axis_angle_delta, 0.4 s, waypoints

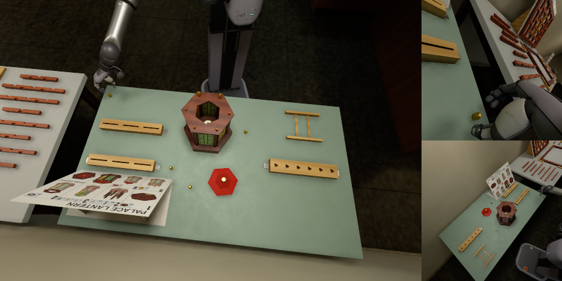R 262 -682 82, 1 0 -100, 27 -96 0, 41, tips 13 12 105, 20 66 105, 5 65 106, -9 34 55. Base. Camera 902 -283 865, -35 6 -93, 15 99 1

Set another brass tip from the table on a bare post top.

position: -1.3 -3.1 -2.4; rotation: 0.00 0.00 -1.00 18.4; gripper: 4.1; thumb: 0.0 -0.1 0.0; index: 0.0 0.0 0.0; middle: 0.0 0.1 0.0; ring: 0.0 0.0 0.0
base: 0.0 0.0 0.0
